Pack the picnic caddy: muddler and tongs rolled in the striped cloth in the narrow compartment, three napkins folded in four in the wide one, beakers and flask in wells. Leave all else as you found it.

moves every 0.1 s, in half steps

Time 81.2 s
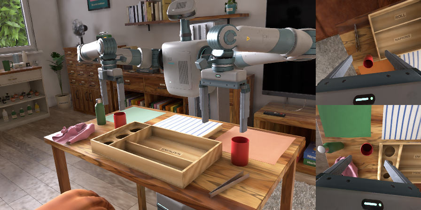C517 R446590535499600500566500425128e411533602 L547584442501600498434502575128e629534472

R504500500 L506502499500500500460
L500504496500500500460
L499510492500500500460
R501502497 L498524481500502500467
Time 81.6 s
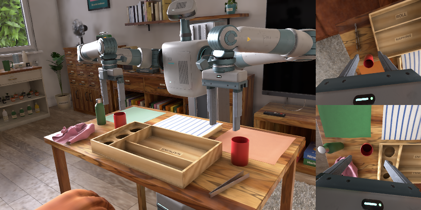C517 R446590535499600500566500425128e411533602 L548585441501600498434503575061e629535472

L499540466501504502500
L499560451503506501500
L498578438503508501500
L497588432503508501500
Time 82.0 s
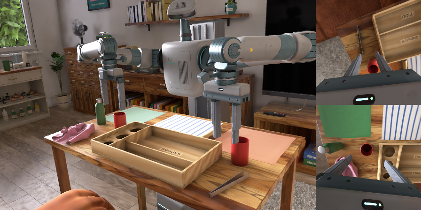C517 R446590535499600500566500425128e411533602 L547594434501600499436501577055e627536471

L497594427501508502500
L497588432501508502500e448490479
L498580438501508502500e451488482
L499562451e456488484
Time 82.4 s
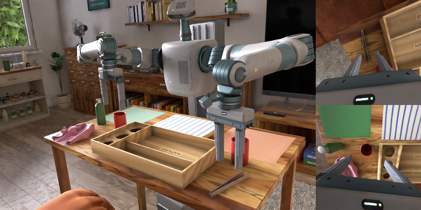C517 R446590535499600500566500425128e411533602 L547608423500600500440500580055e621538468

L499542466e465484489
L500526480
hold
hold
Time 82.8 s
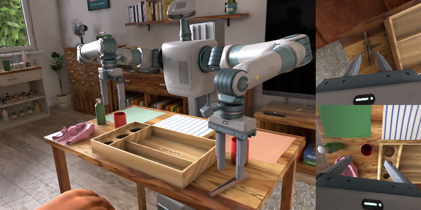C517 R446590535499600500566500425128e411533602 L547612420500600500440500580055e618538467

hold
hold
hold
L498504496
L498506496
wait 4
L499506498
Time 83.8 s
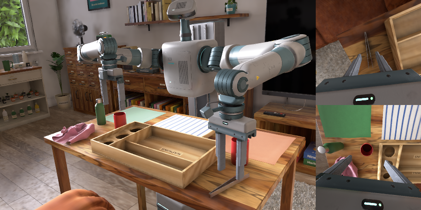C517 R446590535499600500566500425128e411533602 L547612420500600500440501580055e618538467

L499508498
L499516498
L498524496
L498534496
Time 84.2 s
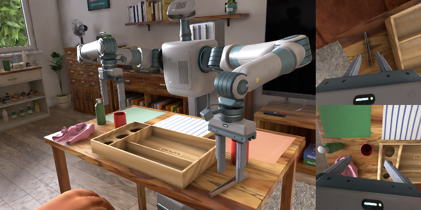C517 R446590535499600500566500425128e411533602 L547614419500600500440500580055e618539467

L498540496
L498542496e484502494
L499538498e487504495
L499528498
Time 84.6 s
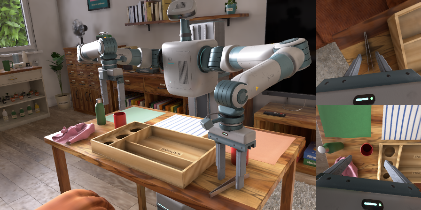C517 R446590535499600500566500425128e411533602 L547620419500600500440501580055e617542466

L499518498
hold
hold
hold
L499504498501502502496
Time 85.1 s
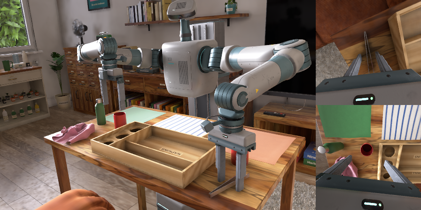C517 R446590535499600500566500425128e411533602 L547622419500600500440501580055e617543466

hold
L499504498500502500496
hold
L499504498502500499496
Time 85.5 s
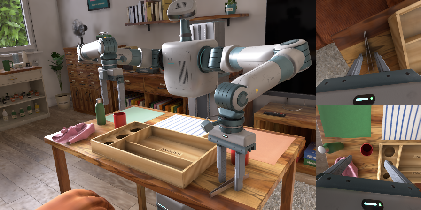C517 R446590535499600500566500425128e411533602 L547622419500600499441501581043e617543466

hold
L499504498501500502496
hold
L499504498500500500496
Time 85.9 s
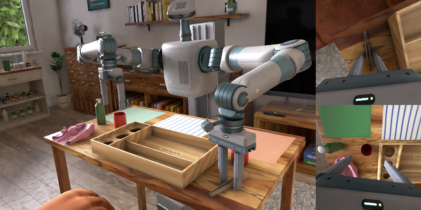C517 R446590535499600500566500425128e411533602 L547622419500600499441500581035e618543466

hold
L499504498502500499496
hold
L499504498501500502496
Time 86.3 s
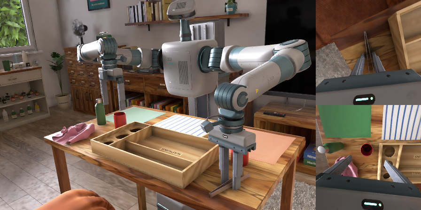C517 R446590535499600500566500425128e411533602 L547622419500600500441501580027e617543466

hold
L499504498501500502496
hold
L497504499502500499496
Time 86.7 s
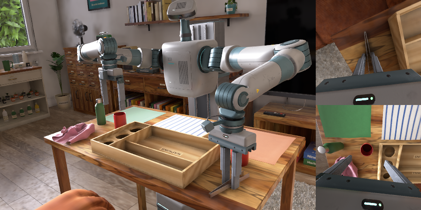C517 R446590535499600500566500425128e411533602 L547622419500600499441500580019e618543466

hold
L497504499502500499496
hold
L499504498501500502496
hold
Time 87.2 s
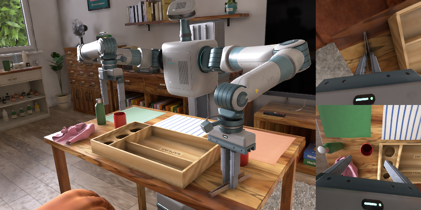C517 R446590535499600500566500425128e411533602 L547622419500600500440500580016e617543466

L499504498500500500496
L499504498500500500505
hold
hold
L500498500
